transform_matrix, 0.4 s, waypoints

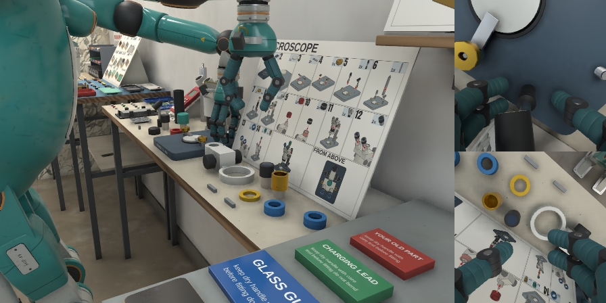R 420 -306 174, -1 -1 -100, -64 77 0, 34, tips 0 -26 145, 12 25 147, -12 25 147. L 495 -68 40, -6 -2 -100, 85 53 -6, 42, tips 0 30 145, 12 -29 146, -12 -29 147. Base. Camera 34 -898 305, 46 83 -31, 87 -49 0
right matrix: -0.767 -0.642 -0.005 0.420 -0.642 0.767 -0.005 -0.306 0.007 -0.001 -1.000 0.174; gripper: 0.034; thumb: 0.000 -0.026 0.145; index: 0.012 0.025 0.147; middle: -0.012 0.025 0.147
left matrix: -0.532 0.845 -0.056 0.495 0.847 0.531 -0.024 -0.068 0.010 -0.060 -0.998 0.040; gripper: 0.042; thumb: 0.000 0.030 0.145; index: 0.012 -0.029 0.146; middle: -0.012 -0.029 0.147
base: 0.000 0.000 0.000

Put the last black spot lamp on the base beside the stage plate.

right matrix: -0.767 -0.642 -0.006 0.420 -0.642 0.767 -0.005 -0.306 0.008 0.000 -1.000 0.174
left matrix: -0.531 0.845 -0.056 0.495 0.847 0.531 -0.024 -0.068 0.010 -0.060 -0.998 0.048; gripper: 0.048; thumb: 0.000 0.033 0.145; index: 0.012 -0.033 0.146; middle: -0.012 -0.032 0.147
